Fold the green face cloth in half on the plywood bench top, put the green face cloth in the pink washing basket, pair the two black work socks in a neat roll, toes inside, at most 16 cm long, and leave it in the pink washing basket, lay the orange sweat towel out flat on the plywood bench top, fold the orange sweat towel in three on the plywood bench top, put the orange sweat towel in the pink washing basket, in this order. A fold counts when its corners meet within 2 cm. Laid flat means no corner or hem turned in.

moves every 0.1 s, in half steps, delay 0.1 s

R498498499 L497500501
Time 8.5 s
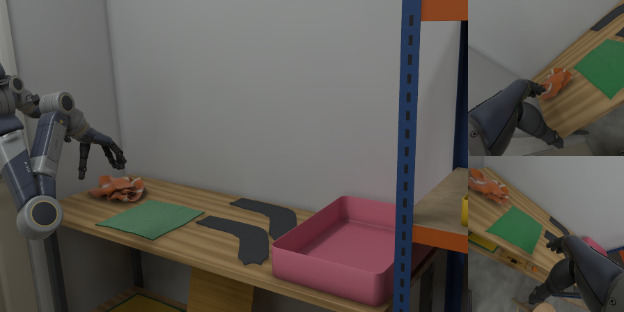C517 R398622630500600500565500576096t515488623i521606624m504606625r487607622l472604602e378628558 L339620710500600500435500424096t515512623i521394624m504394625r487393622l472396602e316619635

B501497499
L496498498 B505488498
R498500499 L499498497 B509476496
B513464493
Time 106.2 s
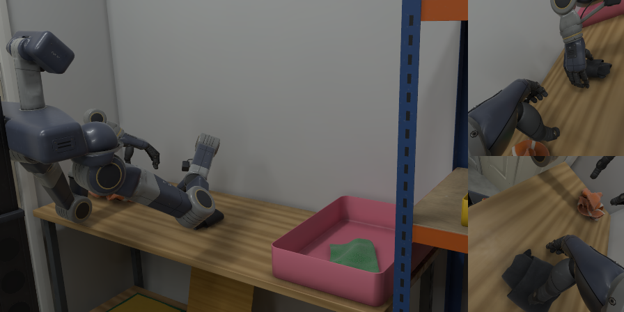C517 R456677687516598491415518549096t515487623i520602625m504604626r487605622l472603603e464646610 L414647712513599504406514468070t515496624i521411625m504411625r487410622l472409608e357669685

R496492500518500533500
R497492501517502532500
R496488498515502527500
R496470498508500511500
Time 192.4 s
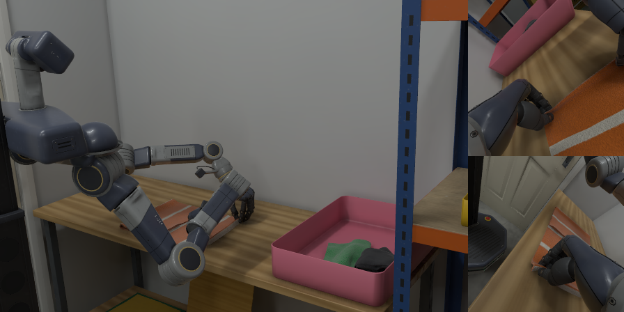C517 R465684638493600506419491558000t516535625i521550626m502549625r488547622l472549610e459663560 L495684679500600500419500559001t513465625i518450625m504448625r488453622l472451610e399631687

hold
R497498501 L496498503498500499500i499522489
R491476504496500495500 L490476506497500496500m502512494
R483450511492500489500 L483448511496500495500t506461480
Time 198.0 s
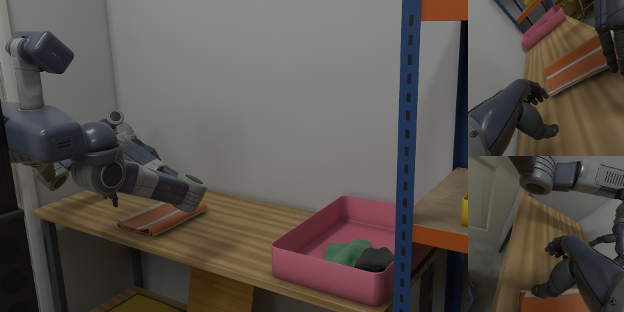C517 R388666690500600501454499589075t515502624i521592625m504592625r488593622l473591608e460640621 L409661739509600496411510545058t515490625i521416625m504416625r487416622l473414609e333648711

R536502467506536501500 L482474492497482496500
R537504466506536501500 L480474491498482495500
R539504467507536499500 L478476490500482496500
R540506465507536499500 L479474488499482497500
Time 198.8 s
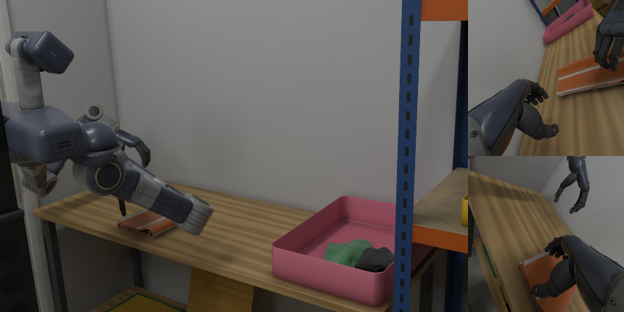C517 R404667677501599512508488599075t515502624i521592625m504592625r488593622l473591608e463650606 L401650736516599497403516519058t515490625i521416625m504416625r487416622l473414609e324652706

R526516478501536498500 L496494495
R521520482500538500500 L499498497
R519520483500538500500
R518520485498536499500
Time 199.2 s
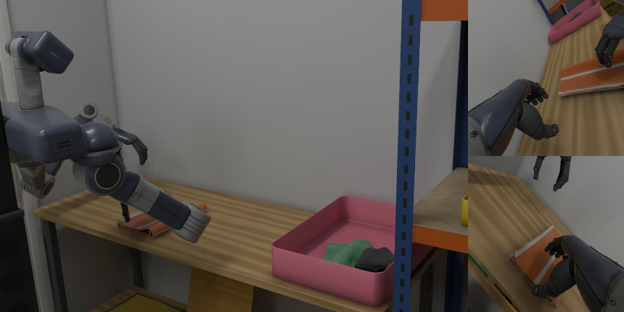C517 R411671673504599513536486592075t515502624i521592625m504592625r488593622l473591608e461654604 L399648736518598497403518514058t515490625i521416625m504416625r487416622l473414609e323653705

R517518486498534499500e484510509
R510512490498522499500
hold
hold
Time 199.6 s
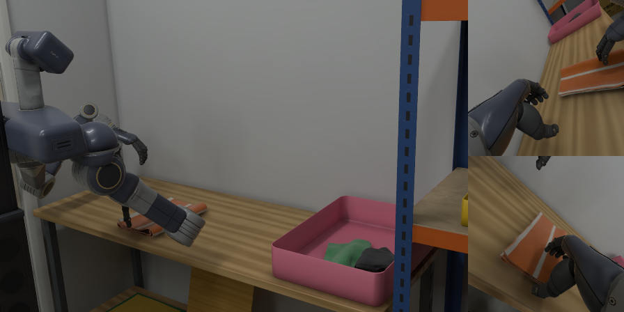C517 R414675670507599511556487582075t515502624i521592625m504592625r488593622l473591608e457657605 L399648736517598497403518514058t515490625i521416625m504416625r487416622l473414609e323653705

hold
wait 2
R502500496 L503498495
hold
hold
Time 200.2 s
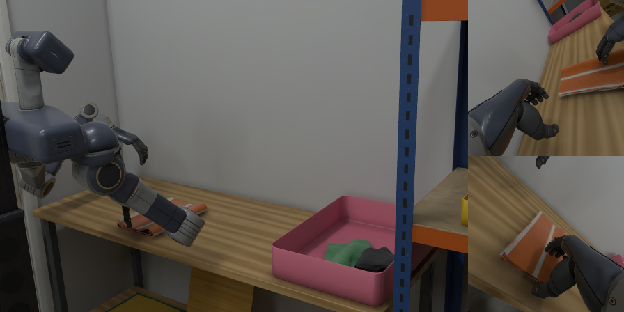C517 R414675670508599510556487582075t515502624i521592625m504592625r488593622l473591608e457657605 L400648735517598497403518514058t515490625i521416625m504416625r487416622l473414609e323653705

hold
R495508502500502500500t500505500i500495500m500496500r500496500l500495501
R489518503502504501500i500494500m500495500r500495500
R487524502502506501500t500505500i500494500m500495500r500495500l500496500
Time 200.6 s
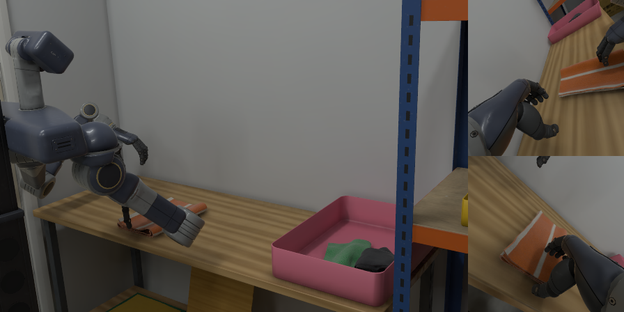C517 R414676670508599510557487581071t515504624i521590625m504590626r488591622l473588610e457657605 L400648735517598497403518514058t515490625i521416625m504416625r487416622l473414609e323653705

R489526503t500505500i500494500m500495500r500495500
R493524501500502500500t500505500i500494500m500495500r500495500
R496518500500502500500t500505500i500494500m500495500r500495500l499503498
R498512499t500505500i500495500m500495500r500495500l499508498
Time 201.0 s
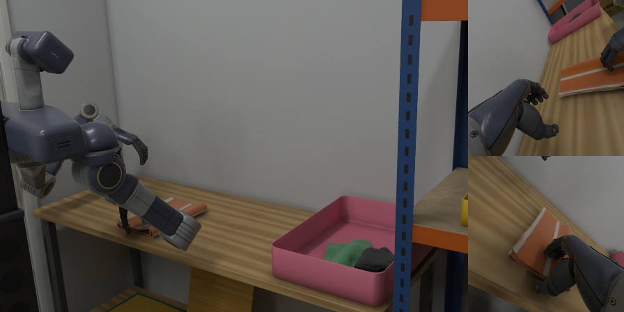C517 R411682671508599510559487580058t515510624i521582625m504584626r488584622l474583611e454659605 L400648735517598497403518514058t515490625i521416625m504416625r487416622l473414609e323653705

R499508497t500504500i500495500m500495500r500495500
R501504498t500504500i500495500m500495500r500495500
R502502501t500504500i500495500m500495500r500495500
R504502502t500504500i500495500m500494500r500495500
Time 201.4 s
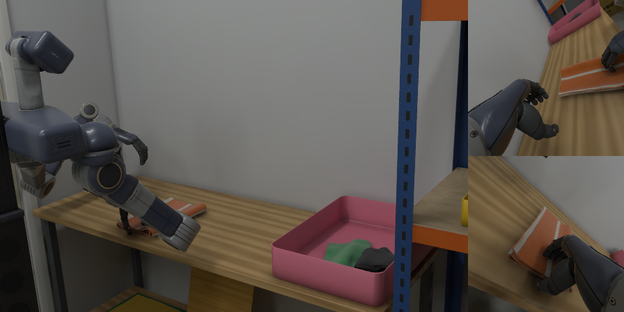C517 R412683672508599511560487579049t515514624i521577625m504579626r488579622l473590609e454660604 L400648735517598497403518514058t515490625i521416625m504416625r487416622l473414609e323653705

R502502501503500499500t500504500i500495500m500494500r500495500
Rt500504500i500495500m500494500r500495500
R501502498i500495500m500494499r500495500
R503504499t500504500i500495500m500494499r500495500
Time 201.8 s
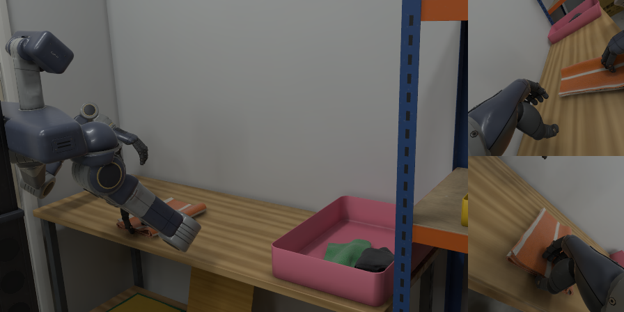C517 R412683672509599512560485579040t515519624i520573625m504574626r488573622l473591609e454660604 L400648735517598497403518514058t515490625i521416625m504416625r487416622l473414609e323653705

R502504501t500504500i500495500m500494500r500495500e505494503
Ri500495500m500495500r500495500
R503504499500500500500t500504500i501495500m500495500r500495500
R503504499501500498500t500504500i501494500m500494500r500495500
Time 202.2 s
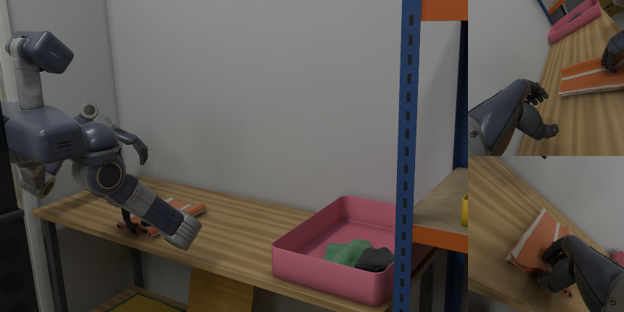C517 R413683673509599512560485579032t515522624i520568626m504570626r488567622l473591609e455659604 L400648735517598497403518514058t515490625i521416625m504416625r487416622l473414609e323653705

Rt500504500i500494500m500494500r500495500
R501504498t500505500i500494500m500494500r500495500
R501504498500500500500t500505500i500493500m500494500r500495500
R501506498501500498500t500505500i500492499m500493499r500495500
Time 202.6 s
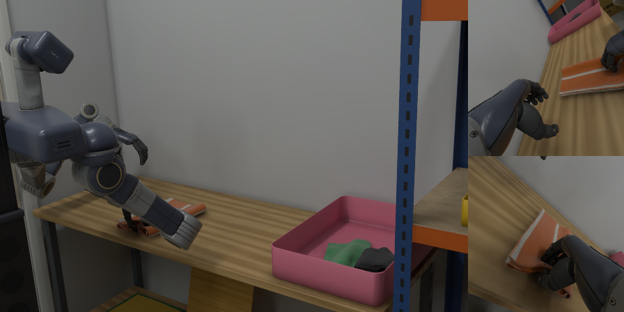C517 R413683674510599513559483579023t515526625i521564626m504565626r488561622l473591609e455659604 L400648735517598497403518514058t515490625i521416625m504416625r487416622l473414609e323653705

R501506498t500505500i500492499m500493499r500495500
R499506497t500505500i500491499m500493499r500494500
Rt500506499i500498499r500494500
Rt500507499m500499499r500494499
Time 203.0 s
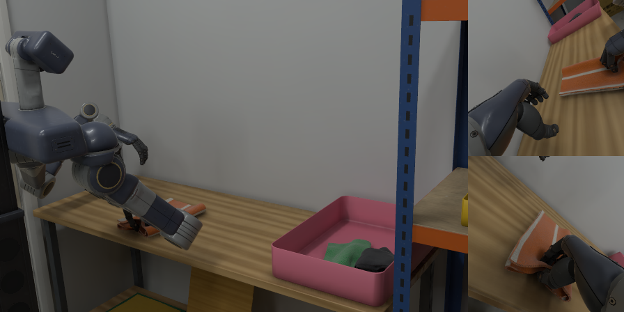C517 R414683674511598515559482578015t515529625i521558627m504560626r488555622l472591609e455659604 L400648735517598497403518514058t515490625i521416625m504416625r487416622l473414609e323653705

R497504496t500508499r500494499
R502486501500500500500m500499499r500494499
R508464507t500505498i500496499r500502500
R511442513503500499500t502514495i500491497m500495498r500503500l500499500
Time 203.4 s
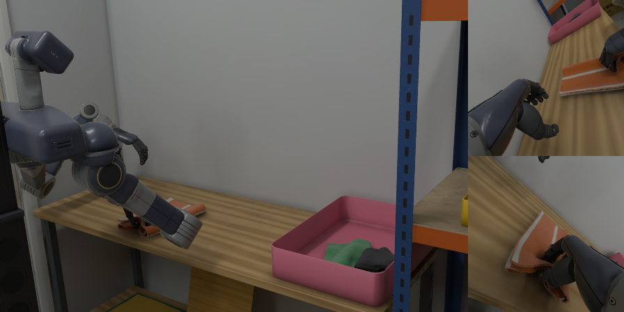C517 R414681675511598514559482578011t515533625i521560626m504559625r488549622l472591609e455659605 L400648735517598497403518514058t515490625i521416625m504416625r487416622l473414609e323653705

R514424519t503522491i499486495m500493497r500503500e510466535 L499498497
R515420518503500499500t503524490i499485494m500493497l500498500e510460540
R514424517i499486495l500498501e508462536
R511438513501498498500l500497501
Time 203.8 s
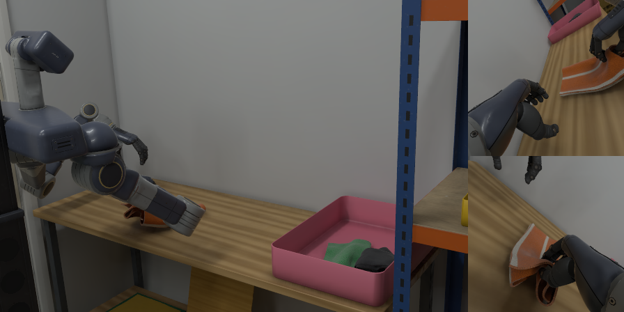C517 R417665679512598516559480578005t515537623i521558625m504557624r488552622l472589609e457652612 L400648735517598497403518514058t515490625i521416625m504416625r487416622l473414609e323653705

R509456509501500498500
R504478502l501500500
R501492498l500501500
hold
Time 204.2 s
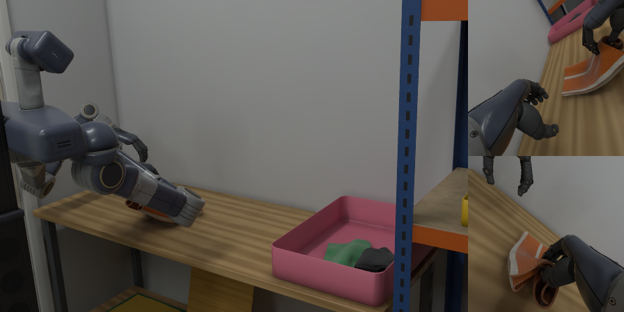C517 R419658681512598516559480578005t515537623i521557625m503557624r488552622l472588610e457647617 L400648735517598497403518514058t515490625i521416625m504416625r487416622l473414609e323653705

Rl500501500
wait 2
R501492498503500499500
R502484501
R505472503505500496500
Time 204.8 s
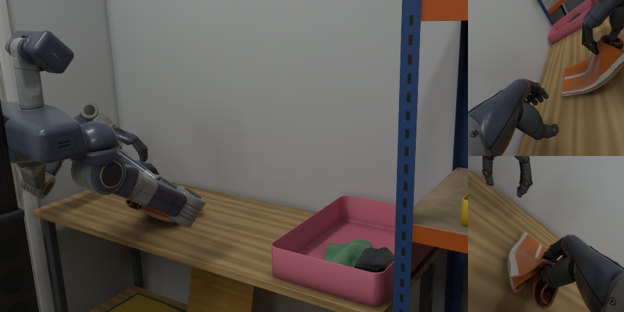C517 R419656681513598517559478578005t515537623i521558625m503557624r488552622l472588610e457647617 L400648735517598497403518514058t515490625i521416625m504416625r487416622l473414609e323653705

R508462507507498495500
R511448509510498494500
R518438510511500492500e511464517
R526430510511500492500m501494498e517458514
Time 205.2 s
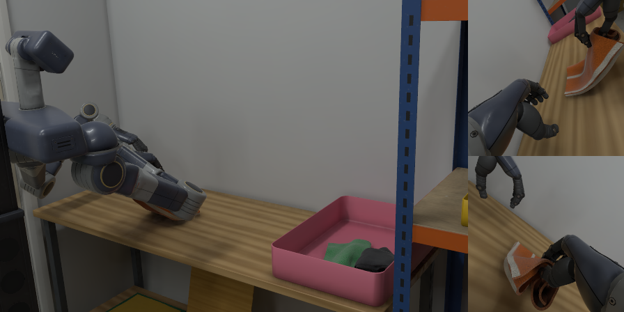C517 R421647684516596523557472577005t515537623i521558626m503557624r488552622l472588610e458643619 L400648735517598497403518514058t515490625i521416625m504416625r487416622l473414609e323653705

R537426507512500491500e525460505
R551428503512500491500e530466491
R562432500511500492500e535472478
R572442494508500493500e541482463
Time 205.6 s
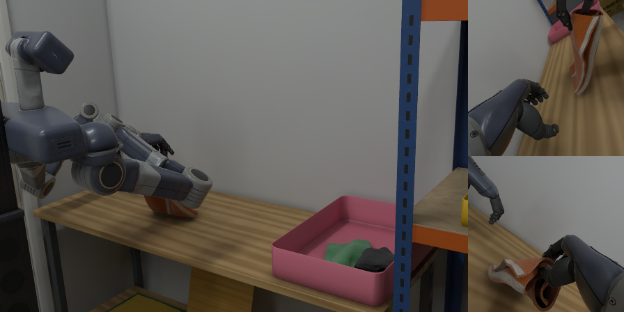C517 R431632686523592531555462574005t515538623i521558626m504558625r488552622l472588610e463635620 L400648735517598497403518514058t515490625i521416625m504416625r487416622l473414609e323653705

R580452487507500495500e544490449
R590462481506500497500
R597470478506500497500
R599476477
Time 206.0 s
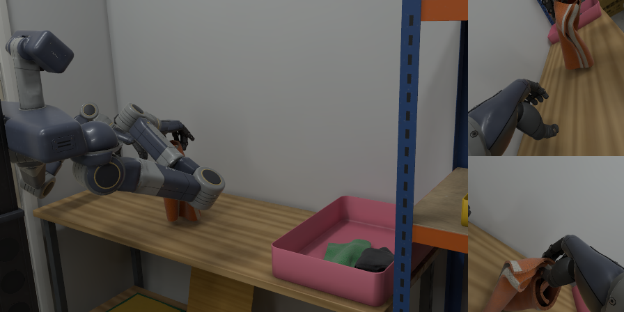C517 R449622684526590535554456572005t515538623i521558626m504558625r488552622l472588610e472632610 L400648735517598497403518514058t515490625i521416625m504416625r487416622l473414609e323652705

R600478475504500497500
R600480475504500497500e524510427
R600480475504500497500
R601478474504500497500
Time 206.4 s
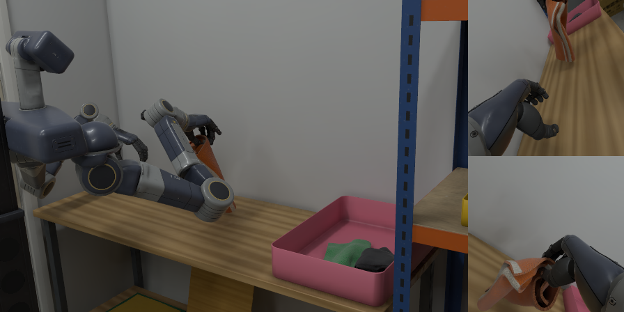C517 R471618679527589537553454571005t515538623i521558626m504558625r488552622l472588610e478635594 L400648735517598497403518514058t515490625i521416625m504416625r487416622l473414609e323653705

R600478475504500497500i499485494
R600480475504500497500
R600480475504500497500e506498455
R600480475504500497500e508494461
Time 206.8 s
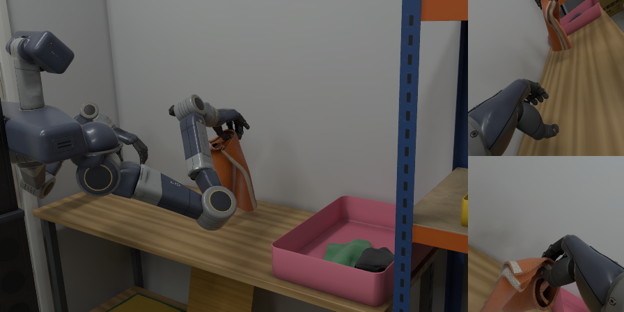C517 R494613674528588539552452571005t515538623i522558626m504558625r488552622l472588610e480636583 L400648735517598497403518514058t515490625i521416625m504416625r487416622l473414609e323653705

R600478475505500496500e506492469
R599478474505500496500
R598480472504500497500
R598484467504500497500
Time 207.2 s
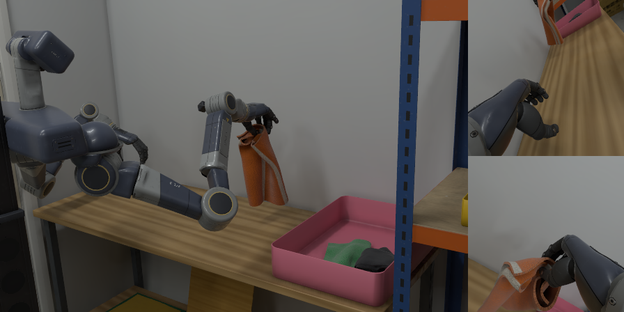C517 R516609669530586541551449570005t515538623i522558626m504558625r488552622l472588610e482634575 L400648735517598497403518514058t515490625i521416625m504416625r487416622l473414609e323652705

R597486465506500497500
R594490458506500497500
R589492455505500496500e505486482
R559494468
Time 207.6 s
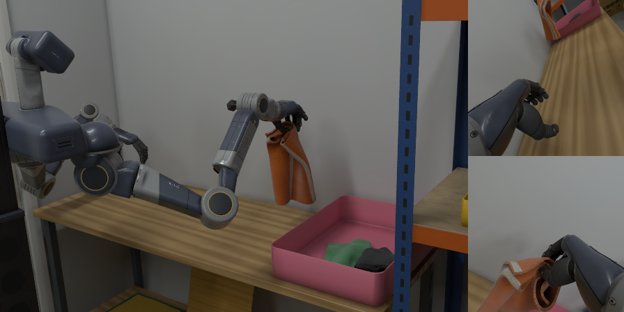C517 R537606661531584544549446568005t515538623i522558626m504558625r488552622l472588610e482632572 L400648735517598497403518514058t515490625i521416625m504416625r487416622l473414609e323653705

R521496487
hold
hold
hold
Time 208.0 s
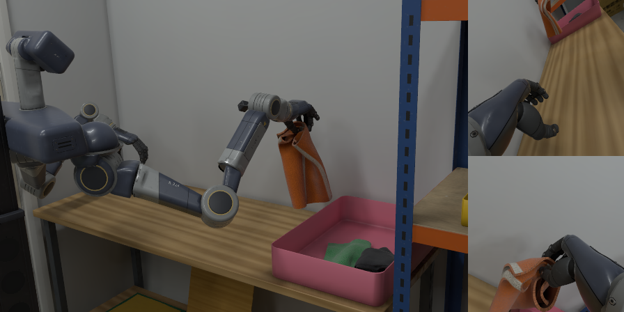C517 R543606658532584545549445568005t515538623i522558626m504558625r488552622l472588610e483631570 L400648735517598497403518514058t515490625i521416625m504416625r487416622l473414609e323653705

hold
hold
R496498500
hold
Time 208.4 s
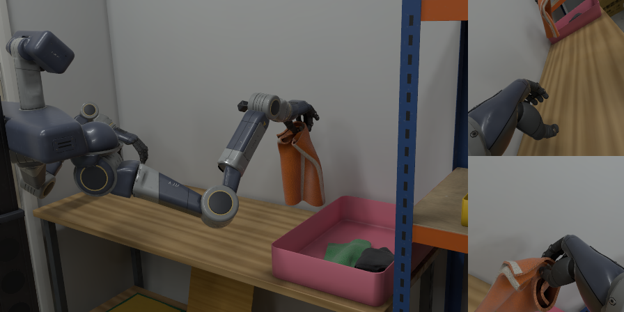C517 R543606658532584545549445568005t515538623i522558626m504558625r488552622l472588610e483631570 L400648735517598497403518514058t515490625i521416625m504416625r487416622l473414609e323653705

hold
hold
hold
R535500474504500497500
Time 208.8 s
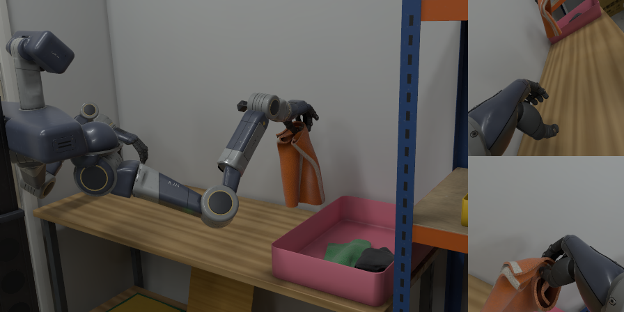C517 R542606658532584545549445568005t515538623i522558626m504558625r488552622l472588610e483631570 L400648735517598497403518514058t515490625i521416625m504416625r487416622l473414609e323653705

R574500449505500496500
R589502437506500497500
R586504435506500497500
R584506434505500496500
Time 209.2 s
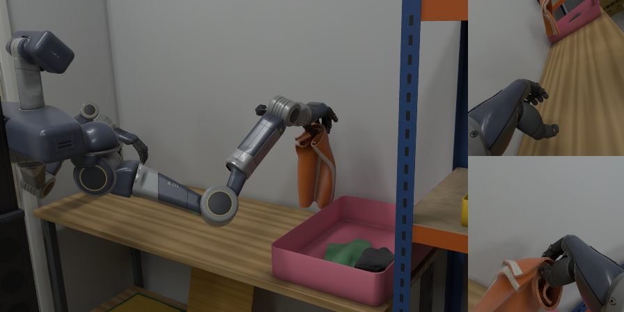C517 R558607648533581547548442566005t515538623i522558626m504558626r488552622l472588610e483630569 L400648735517598497403518514058t515490625i521416625m504416625r487416622l473414609e323653705

R580506437506500494500e507474495
R577516440
R573524442505502496500
R565534453
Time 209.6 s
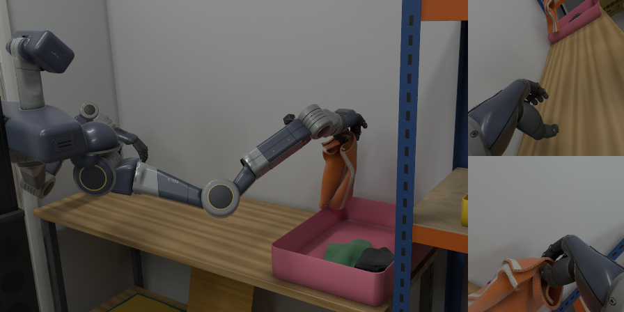C517 R576610635535579550546439564005t515538623i522558626m504558626r488552622l472588610e485624568 L400648735517598497403518514058t515490625i521416625m504416625r487416622l473414609e323653705

R556542460
R544544470501500498500
R533544477
R522542485
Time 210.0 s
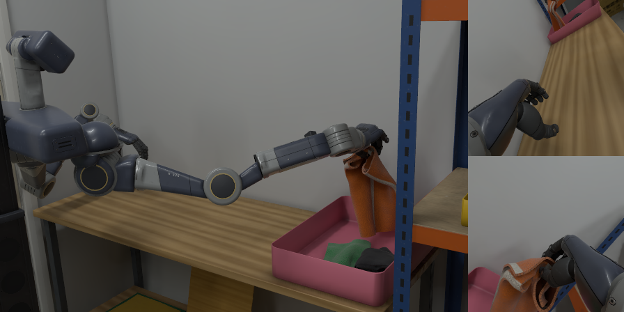C517 R588619627536578551545437563005t515539622i522558626m504558626r488553622l472588610e486618571 L400648735517598497403518514058t515490625i521416625m504416625r487416622l473414609e323653705

R510538490497500501500
R491534488495500502500
R471530482494502503500
R451542473490502506500
